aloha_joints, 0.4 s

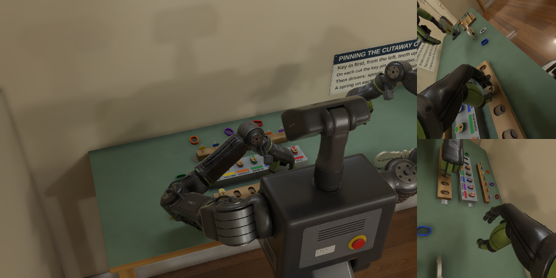R joints 115 78 -105 100 117 -67 -35, 448 -345 954, 0 0 -100, 58 81 0, 50, tips 15 14 124, 24 79 125, 6 79 125, -10 40 66, -22 39 59. L joints 57 19 -57 110 73 -82 -13, 368 -51 847, 0 1 -100, 1 100 1, 15, tips 15 -32 124, 23 -62 126, 6 -62 125, -10 -40 62, -21 -40 56. Torso joints 317. Base. Camera -745 488 1998, 75 -20 -63, -29 -96 -4
[0.992, 0.325, -1.003, 1.922, 1.278, -1.436, -0.230, 0.15, 0.015, -0.032, 0.124, 0.023, -0.062, 0.126, 0.006, -0.062, 0.125, -0.010, -0.040, 0.062, -0.021, -0.040, 0.056, 2.008, 1.354, -1.836, 1.740, 2.042, -1.172, -0.615, 0.52, 0.015, 0.014, 0.124, 0.024, 0.079, 0.125, 0.006, 0.079, 0.125, -0.010, 0.040, 0.066, -0.022, 0.039, 0.059, 0.317, 0.000, 0.000, 0.000]

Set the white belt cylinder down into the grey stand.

[1.034, 0.315, -0.980, 1.927, 1.312, -1.469, -0.203, 0.00, 0.016, -0.043, 0.121, 0.023, -0.057, 0.124, 0.006, -0.056, 0.123, -0.010, -0.041, 0.058, -0.021, -0.040, 0.054, 2.008, 1.355, -1.836, 1.741, 2.042, -1.172, -0.615, 0.53, 0.015, 0.014, 0.124, 0.024, 0.079, 0.125, 0.006, 0.079, 0.125, -0.010, 0.040, 0.066, -0.022, 0.039, 0.059, 0.317, 0.000, 0.000, 0.000]
